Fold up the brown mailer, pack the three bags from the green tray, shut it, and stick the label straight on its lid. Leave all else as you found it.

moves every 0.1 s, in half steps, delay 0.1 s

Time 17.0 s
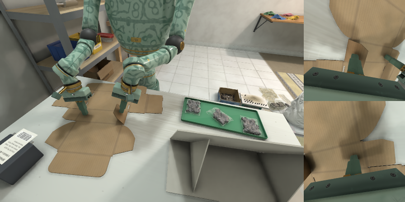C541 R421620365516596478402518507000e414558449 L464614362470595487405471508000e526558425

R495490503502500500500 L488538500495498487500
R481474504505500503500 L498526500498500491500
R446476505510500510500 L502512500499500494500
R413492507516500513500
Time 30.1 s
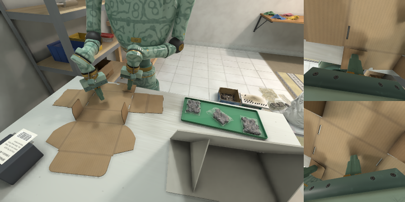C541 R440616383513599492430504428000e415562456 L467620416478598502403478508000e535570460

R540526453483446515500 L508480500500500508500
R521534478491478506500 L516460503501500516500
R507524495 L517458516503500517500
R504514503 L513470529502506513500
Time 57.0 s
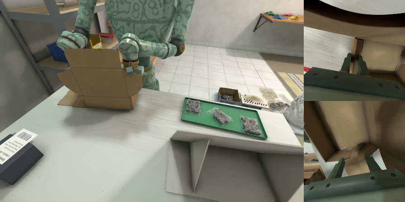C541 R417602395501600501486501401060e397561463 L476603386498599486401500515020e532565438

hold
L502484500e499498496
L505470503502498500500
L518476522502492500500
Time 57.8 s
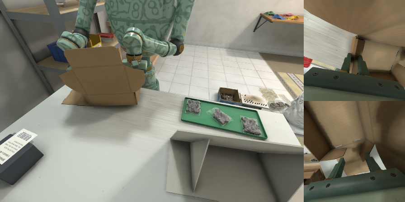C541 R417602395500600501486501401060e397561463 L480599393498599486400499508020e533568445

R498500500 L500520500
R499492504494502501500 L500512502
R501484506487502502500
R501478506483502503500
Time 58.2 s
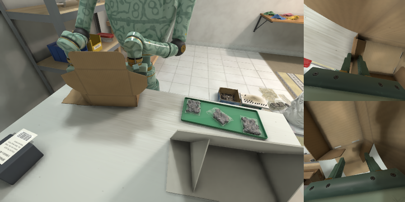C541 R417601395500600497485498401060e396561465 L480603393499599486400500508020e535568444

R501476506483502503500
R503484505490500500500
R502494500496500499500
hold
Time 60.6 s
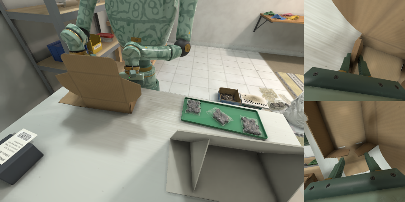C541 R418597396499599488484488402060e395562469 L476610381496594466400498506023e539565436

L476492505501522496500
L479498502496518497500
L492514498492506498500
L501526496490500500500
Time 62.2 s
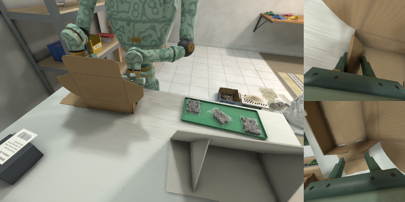C541 R418597396499599488484488402060e395561469 L475614379491590457401498517039e545564434

L506528499503498496490
L506528499503498495490
L504526501503500495490
L504526501503500496490
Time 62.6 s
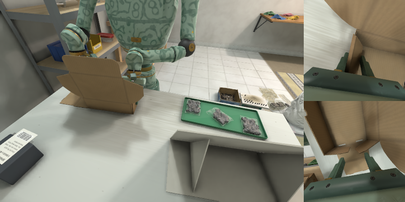C541 R418597396499599488484488402060e395562469 L476614379492590457401499516035e545564434

hold
hold
hold
L502522500503500496490
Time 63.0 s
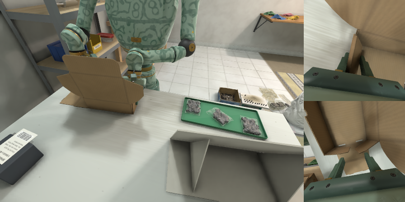C541 R418597396499599488484488402060e395562469 L476615378491590457401498517033e545564434

hold
L500522500503500496490
R498500498500500500534 L500520500503500496513
R503502496504502499500 L496512501
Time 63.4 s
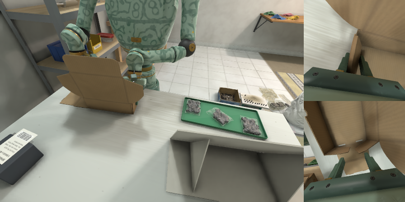C541 R418597396499599488484488402063e395562469 L477615378492590458401499517030e545564434

R511504494510504500500 L489498502
R522504494513504498500 L490484498
R525504497515504499500 L496488501
R516502499510504500500
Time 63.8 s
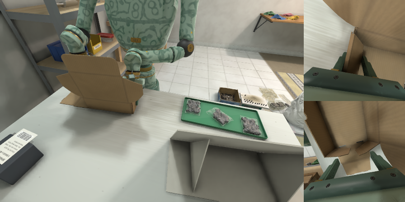C541 R420598395500600495482495402094e398561464 L475615378493591459401500517045e543564434

R508500500
L498498500
hold
hold
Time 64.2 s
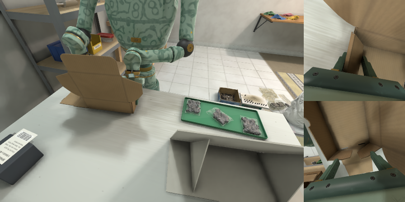C541 R422598395499600498481498402094e399561463 L475614378493591459401500517045e543564434

R500506500502500498500
R498514502504500499500 L502502502
R498520502504500499500
R500522502504500499500 L500504500
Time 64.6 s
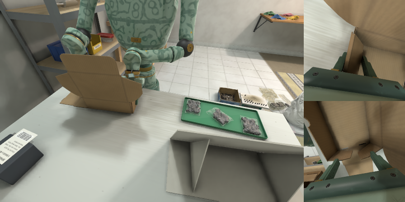C541 R422600395500600500481500402094e399561462 L475615379493591459401500517045e543564434

R500516500
hold
hold
R506514501502498498468
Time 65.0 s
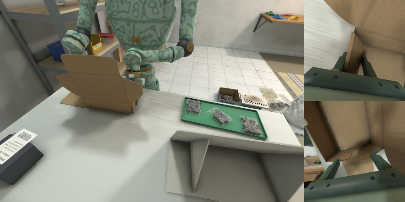C541 R422601395500600501481501402094e399561462 L475615379493591459401500517045e543564434

R510516500
R513514498
R512510500502498498500
R510512502e512504500
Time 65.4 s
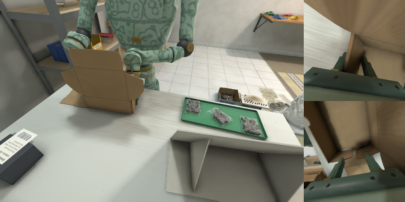C541 R423602394500600501481501402062e400561462 L475615379493591459401500517045e543564434

hold
hold
hold
L515502489500502500497
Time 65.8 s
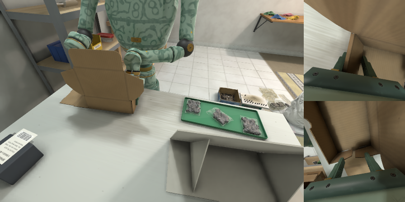C541 R424602394500600501482501402061e402562462 L475615379493591459401500517045e543564434

L526504481
R502512502502498500500 L524506482
L510510492
L502512498500500498497
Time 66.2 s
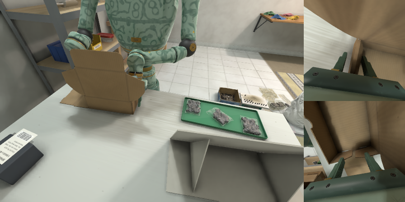C541 R424602394500600501482501402061e402562462 L479616376492591459402499518042e546564433

L500510500
L500512500500502500497
L500514500
L502512500498500500497
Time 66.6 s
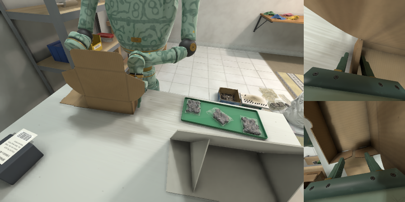C541 R424602394500600501482501402061e402562462 L478617376492591459402499518036e546564433

hold
L502510498498500500497
hold
L502510498498500500497
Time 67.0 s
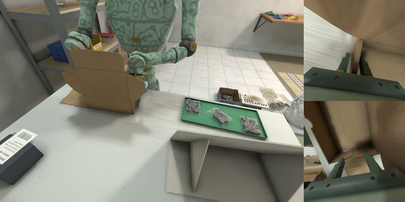C541 R424602394500600501482501402061e402562462 L478617376492591459402499518030e546564433

hold
L502510498498500500497
hold
L502508498498500500485
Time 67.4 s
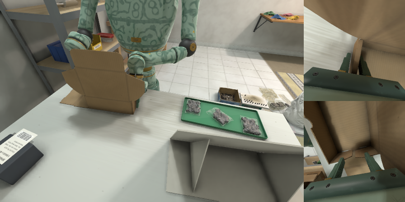C541 R424602394500600501482501402061e402562462 L478618376492591459402499518024e546564433

R498508502 L502506498
R500506502 L502504498
R500504502 L500502500
hold
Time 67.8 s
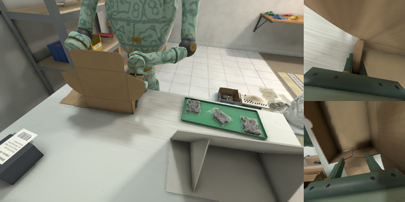C541 R424602394500600501483501402062e402562462 L479617376492591460402500518011e546564433

L500502500
hold
hold
L500512500
L500520500
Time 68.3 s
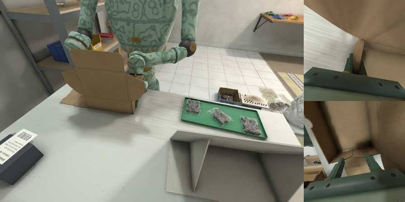C541 R424602395500600501483501402062e402562462 L479617376493591459402500518010e546564433

L500530500
L500536500
L500536500
L500532500498500500500
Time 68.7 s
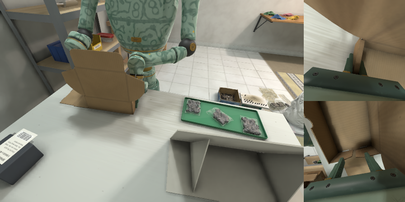C541 R424602395500600501483501402062e402561461 L479618376493591459402500517010e545564433

L500520500e507500497
L500508500
L500504498
hold
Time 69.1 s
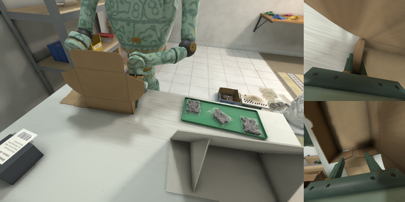C541 R424602395500600501483501402062e402562462 L479618376493592461402500517010e546564432

hold
L498506498496502501516
hold
hold
hold
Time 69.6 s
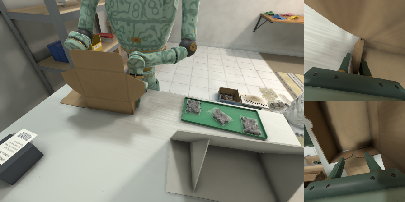C541 R424602395500600501483501402062e402562462 L478618376492591460402500518026e546564432

L502506498
L500492498
L500478500
L498478500
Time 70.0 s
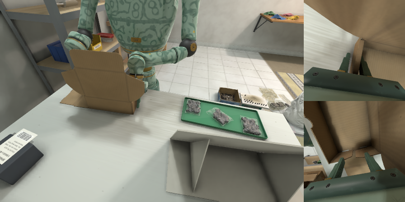C541 R424602395500600501483501402062e402562462 L479617376492591460402500518026e546564432

L500490500
hold
hold
hold
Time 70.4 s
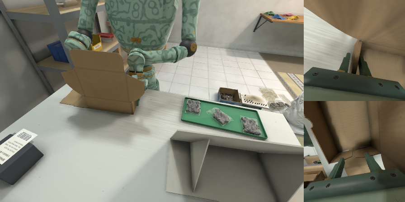C541 R424602395500600501483501402062e402562462 L479614376492591459402500518026e546564433

hold
L500476508506500499494
L502452519515500497500
L502440523519500496500
L502440523519498496500
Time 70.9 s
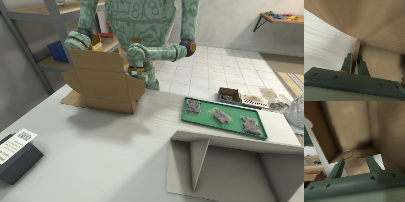C541 R424602395500600501483501402062e402562462 L479606379494594466402500518020e544564434

L502438523519498496500e466502505
L504444523519500496500
L516476520521500496500
L525512517523500496500
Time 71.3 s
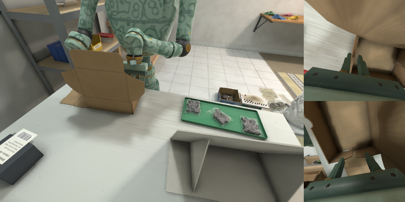C541 R424602395500600501483501402062e402562462 L481596384496598480402500518020e538565436

L520526510515500497500
L507524504
L502520500
L502520498
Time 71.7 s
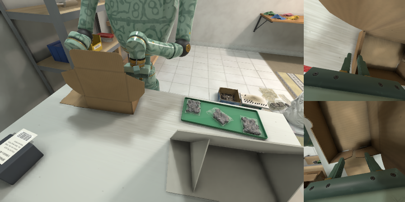C541 R424602395500600501483501402062e402562462 L483600385497599486402499518020e539565436

R506506499502494500500 L502522498
R515506499502488500500
R521506498502484498500
R521504498500486498500
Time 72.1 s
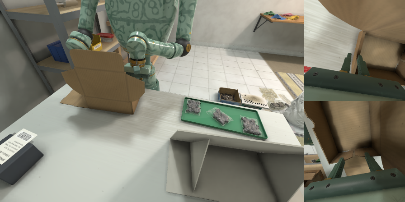C541 R427602394500600501490501401062e402561461 L483600385496599486402499518020e539565436

R513494498494496501500
R500482500487506502500
R485478501485516501500
R477484502485524501500
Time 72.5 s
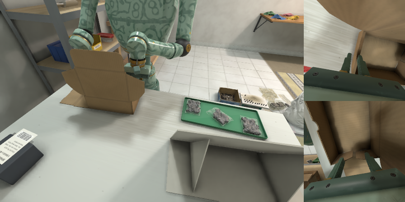C541 R427599395499600494487494401062e401562464 L483601385496599487402498518020e539565436

R473488503486528499500
R473490503486526499500
R484494501492516500500
R494498499498506500500
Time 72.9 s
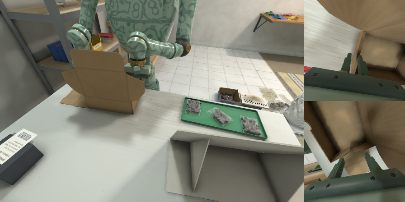C541 R422597396498599485470485406062e398563469 L483601385496599486402499518020e539565436

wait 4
R501502496
hold
hold
hold
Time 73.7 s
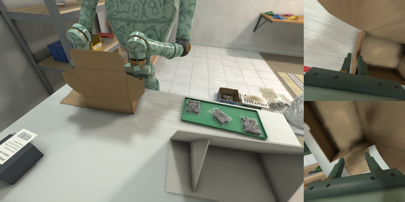C541 R422597396498599485469485406062e399563469 L483601385496599487402499518020e539565436

R458504504499534496460
R418508510496566491460e488506538
R402512513496580489460
R405516514498580487478
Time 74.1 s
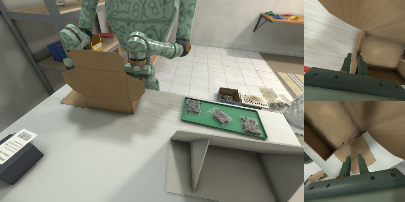C541 R409598398497599484436486425014e397564475 L483601385496599487402499518020e539565436

R410524511504580489500
R414534509513580488500
R419538508515580487500
R421538509515578487500
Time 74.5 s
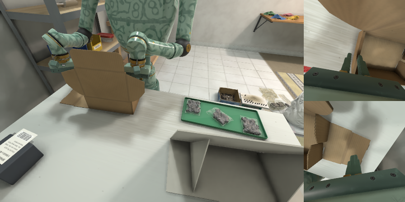C541 R390605400500600492403498474000e396564476 L483601385496599487402499518020e539565436

R429540508515572489500
R442544505512560490500
R465552501507536495500
R486556499
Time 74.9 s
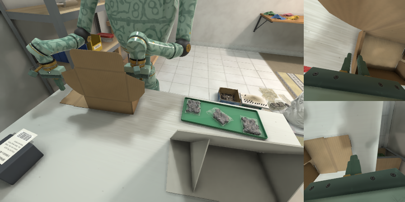C541 R378614402506600500402506517000e394562472 L483601385496599487402499518020e539565436

R496550499
R498540500
R500522498
R500510498
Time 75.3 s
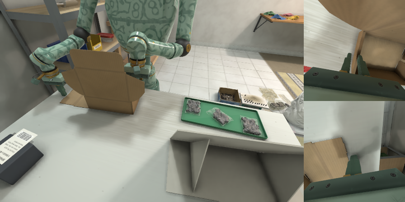C541 R378622402505600499402505517000e394562472 L483600385496599486402498518020e539565436

R500510498500500500500
hold
R503510496
R518506493
R531502490
